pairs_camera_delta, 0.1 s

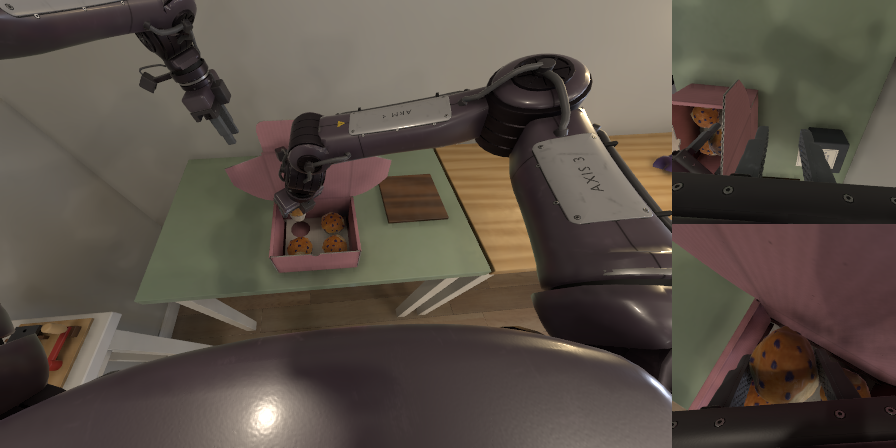R -113 -48 624, -26 24 94, 77 -53 35, 62. L -259 -223 554, 17 52 84, -9 -84 53, 31. Base. Head -6 57. Camera 645, 0 -54 -84

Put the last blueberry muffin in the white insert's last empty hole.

R: position x=+0 y=+19 z=+30 rotation rx=+0.1 ry=+0.0 rz=+0.0 grip=-1 | L: position x=+0 y=+0 z=+0 rotation rx=+0.0 ry=-0.1 rz=+0.0 | base forward=+0 left=+0 turn_left=+0.0
